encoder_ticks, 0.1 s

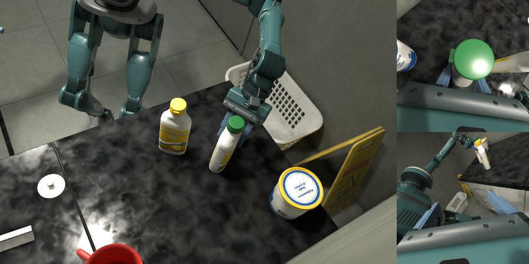R joints 42 37 -18 112 -61 85 -18, 377 -91 247, -20 93 -32, 93 8 -37, 110. L joints -9 85 17 86 -83 67 -23, 470 556 131, 53 -15 -84, -27 -96 0, 45. Torso joints 383. Camera 972 506 873, -55 -4 -84, -27 95 13
2529,2469,1843,3322,1352,3017,1842,110,1944,3020,2245,3026,1107,2809,1786,45,383

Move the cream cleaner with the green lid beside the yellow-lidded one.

2527,2471,1845,3323,1354,3017,1842,110,1951,3021,2260,3029,1103,2830,1793,35,383
